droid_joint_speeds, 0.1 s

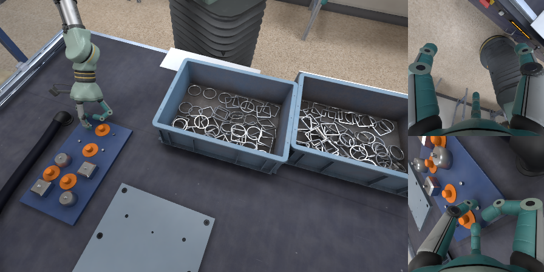R joints 49 122 -91 102 -133 23 67, 200 -783 24, 41 -50 -76, -46 60 -65, 12, tips 0 -4 148, 17 9 108, -17 9 108. L joints 120 25 -94 89 -106 123 -68, 480 107 258, 0 0 -100, 0 -100 0, 142, tips 0 82 147, 71 -41 147, -71 -41 147. Torso joints 261. Base. Camera 756 -760 666, -36 33 -87, 67 74 0

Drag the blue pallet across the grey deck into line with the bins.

[-0.37, 0.06, 0.29, -0.04, 0.31, -0.12, -0.07, 0.82, 0.000, 0.013, -0.017, 0.000, 0.000, 0.000, 0.000, 0.000, 0.000, -0.02, 0.04, 0.01, 0.04, 0.00, -0.02, 0.02, 0.00, 0.000, 0.000, 0.000, 0.000, 0.000, 0.000, 0.000, 0.000, 0.000, 0.008, 0.000, 0.000, 0.00]
